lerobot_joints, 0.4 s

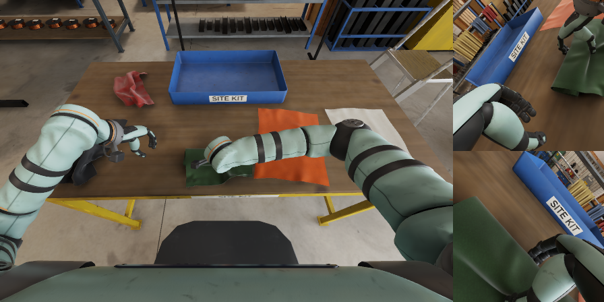R joints 66 23 -83 106 59 -107 133, 407 24 12, 0 0 -100, 100 2 0, 50, tips 13 5 104, 18 67 105, 3 67 105. L joints 13 51 -9 133 86 -103 52, 373 240 107, -11 -2 -99, -90 44 9, 24, tips 13 -21 104, 18 -57 105, 4 -58 105. Torso joints 303. Base. Head 0 55. Camera 98 1 556, 52 0 -86, 0 -100 0
{"right_j1.pos": 65.6, "right_j2.pos": 22.9, "right_j3.pos": -83.5, "right_j4.pos": 105.7, "right_j5.pos": 58.8, "right_j6.pos": -107.1, "right_j7.pos": 132.8, "right_grip.pos": 62, "right_thumb_x.pos": 12.7, "right_thumb_y.pos": 4.8, "right_thumb_z.pos": 104.3, "right_index_x.pos": 17.8, "right_index_y.pos": 67.4, "right_index_z.pos": 105.2, "right_middle_x.pos": 3.1, "right_middle_y.pos": 67.5, "right_middle_z.pos": 105.1, "left_j1.pos": 13.3, "left_j2.pos": 50.8, "left_j3.pos": -8.6, "left_j4.pos": 132.8, "left_j5.pos": 85.7, "left_j6.pos": -103.1, "left_j7.pos": 52.0, "left_grip.pos": 30, "left_thumb_x.pos": 12.5, "left_thumb_y.pos": -20.9, "left_thumb_z.pos": 104.4, "left_index_x.pos": 17.6, "left_index_y.pos": -57.5, "left_index_z.pos": 105.1, "left_middle_x.pos": 3.8, "left_middle_y.pos": -58.0, "left_middle_z.pos": 105.0, "t1.pos": 302.7, "forward.pos": 0.0, "left.pos": 0.0, "turn_left.pos": 0.0, "pan.pos": 0.0, "tilt.pos": 55.0}

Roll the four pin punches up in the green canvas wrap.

{"right_j1.pos": 66.5, "right_j2.pos": 23.3, "right_j3.pos": -82.2, "right_j4.pos": 106.7, "right_j5.pos": 60.7, "right_j6.pos": -108.7, "right_j7.pos": 133.0, "right_grip.pos": 44, "right_thumb_x.pos": 13.8, "right_thumb_y.pos": 32.7, "right_thumb_z.pos": 100.3, "right_index_x.pos": 17.7, "right_index_y.pos": 51.0, "right_index_z.pos": 102.3, "right_middle_x.pos": 3.1, "right_middle_y.pos": 57.4, "right_middle_z.pos": 103.1, "left_j1.pos": 13.2, "left_j2.pos": 50.8, "left_j3.pos": -8.5, "left_j4.pos": 133.0, "left_j5.pos": 85.7, "left_j6.pos": -103.1, "left_j7.pos": 52.1, "left_grip.pos": 30, "left_thumb_x.pos": 12.5, "left_thumb_y.pos": -21.0, "left_thumb_z.pos": 104.4, "left_index_x.pos": 17.7, "left_index_y.pos": -57.2, "left_index_z.pos": 105.0, "left_middle_x.pos": 3.3, "left_middle_y.pos": -58.4, "left_middle_z.pos": 105.1, "t1.pos": 302.8, "forward.pos": 0.0, "left.pos": 0.2, "turn_left.pos": 0.0, "pan.pos": 0.0, "tilt.pos": 55.0}
